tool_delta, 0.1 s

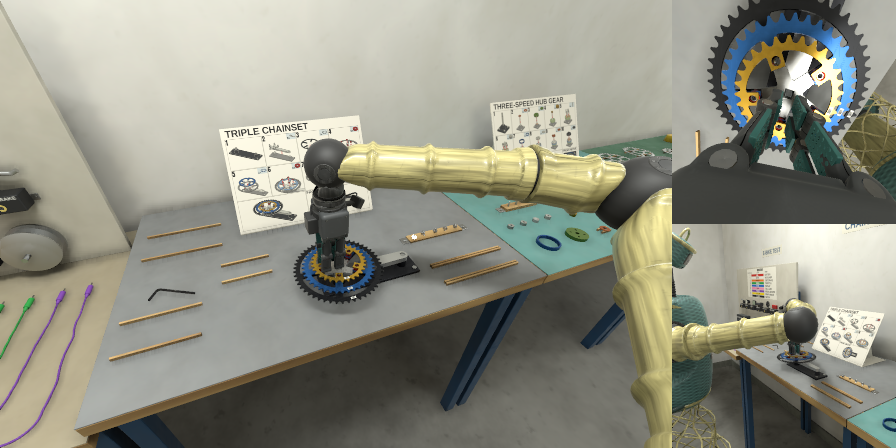R -12 452 482, 1 100 1, 34 1 -94, 15. Base. Camera 1383, 0 59 81, 100 0 0

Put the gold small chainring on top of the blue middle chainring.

R500500502500500500485
